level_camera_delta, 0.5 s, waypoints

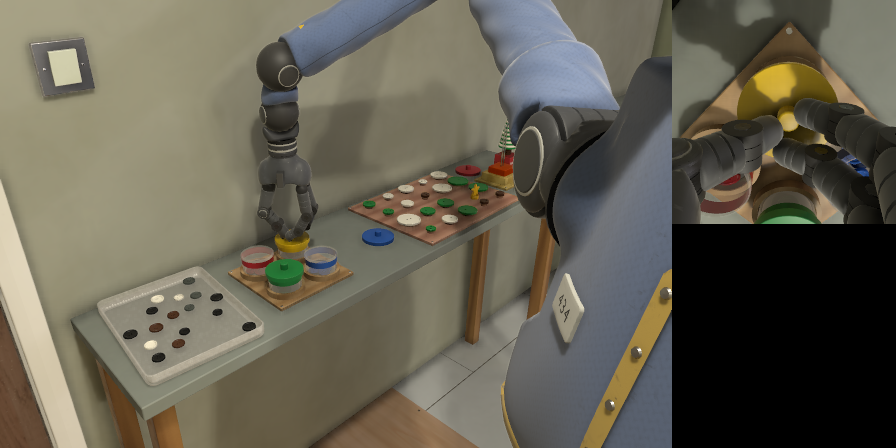R -119 534 1068, 1 100 1, 99 0 -11, 0, tips 0 -12 176, 15 16 178, -15 3 175. Base. Camera 612, -1 44 90, 100 3 0

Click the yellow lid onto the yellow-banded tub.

R500511500499500501500t500510496i500489497m500499500 B500500500
